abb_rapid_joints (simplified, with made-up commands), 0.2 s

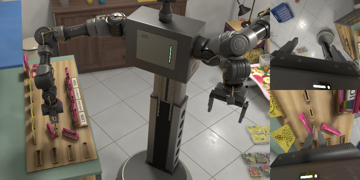R joints 75 58 -112 95 -56 -10 81, 434 -454 120, -1 0 -100, -69 72 0, 20. L joints -14 138 21 114 -67 42 138, 409 433 572, 0 0 -100, 0 -100 0, 110. Torso joints 924. Base. Camera 1414 578 1439, -69 -37 -62, -49 87 2
T_ROB_R: MoveAbsJ [74.9,58.4,-112.2,94.6,-55.8,-10.4,81.0], v10, fine, tool0;
T_ROB_R: g_MoveTo 20.0;
T_ROB_L: MoveAbsJ [-13.6,138.2,21.1,114.4,-67.4,41.7,138.4], v10, fine, tool0;
T_ROB_L: g_MoveTo 110.0;
Set_torso [924.1];
Set_base [0.0,0.0,0.0];

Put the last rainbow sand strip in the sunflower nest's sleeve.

T_ROB_R: MoveAbsJ [74.9,58.4,-112.1,94.6,-55.9,-10.3,81.0], v10, fine, tool0;
T_ROB_R: g_MoveTo 0.0;
T_ROB_L: MoveAbsJ [-13.7,138.3,21.1,114.4,-67.4,41.7,138.4], v10, fine, tool0;
Set_base [0.2,-0.1,0.0];
